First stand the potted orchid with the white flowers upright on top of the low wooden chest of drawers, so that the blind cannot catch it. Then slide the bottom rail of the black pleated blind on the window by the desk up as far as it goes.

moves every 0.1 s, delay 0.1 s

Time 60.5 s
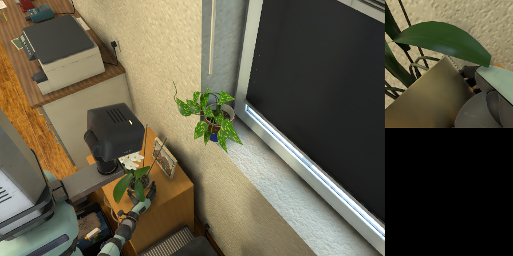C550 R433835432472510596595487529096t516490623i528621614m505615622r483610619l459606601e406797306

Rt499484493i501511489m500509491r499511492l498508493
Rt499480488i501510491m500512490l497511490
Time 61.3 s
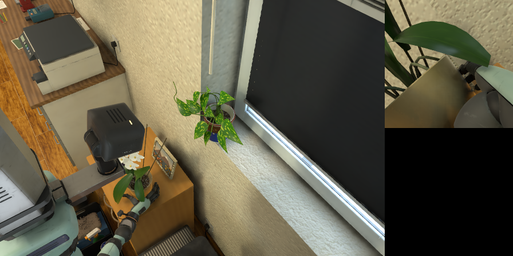C550 R433836432473510596595487529096t515463607i529632604m505633606r481632603l456623585e406797306

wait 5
R500500499
hold
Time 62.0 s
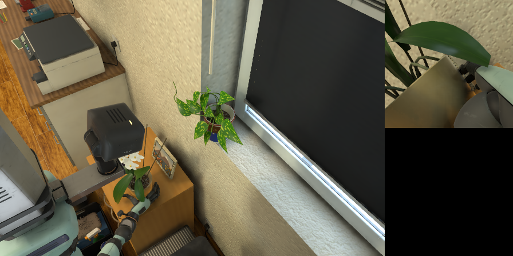C550 R433836432473510596595487529096t515463607i529632604m505633606r481633602l456623585e406797306

hold
hold
R504500490
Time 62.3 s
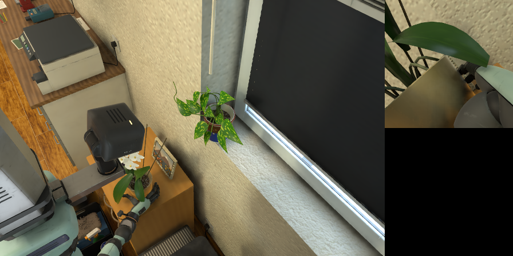C550 R433836432473510596595487529096t515463607i529632604m505633606r481633602l456623585e406797306

R508500478
R511500472
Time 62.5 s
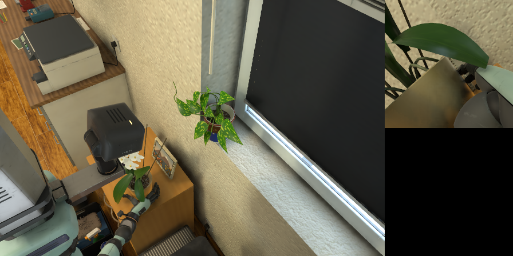C550 R434836431472510596595487529096t515463607i529632604m505633606r481633602l456623585e405797305

R511497472500501500500
R514490472498504499500
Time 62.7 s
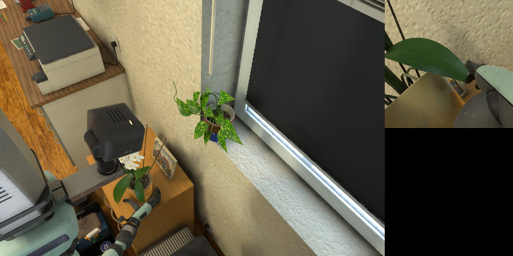C550 R436836424473511596595487529096t515463607i529632604m505633606r481633602l456623585e402796300

R517482470496507499500
R520474470496509499500
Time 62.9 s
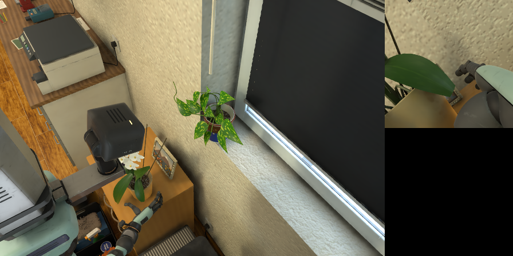C550 R439834418475512596596486526096t515463607i529632604m505633606r481633602l456623585e397794296

R522469469496511498500
R525466470496512498500
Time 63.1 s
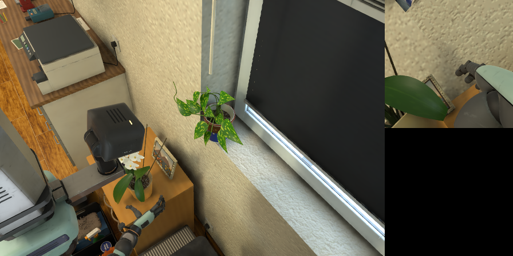C550 R443828411482516597597487520096t515463607i529632604m505633606r481633602l456623585e391792290

R526465471497512499500
R526464474499512498500
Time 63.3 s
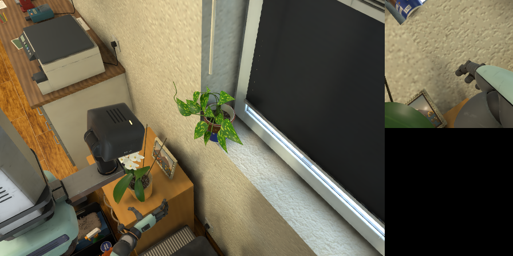C550 R449821404491519598598486512096t515463607i529632604m505633606r481633602l456623585e385789286

R527464476500511498500
R530464480500511498500
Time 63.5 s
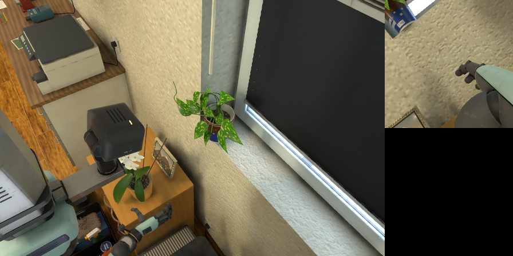C550 R454813398500521598599485503096t515463607i529632604m505633606r481633602l456623585e379786284

R531464483501511498500
R534464485502510498500
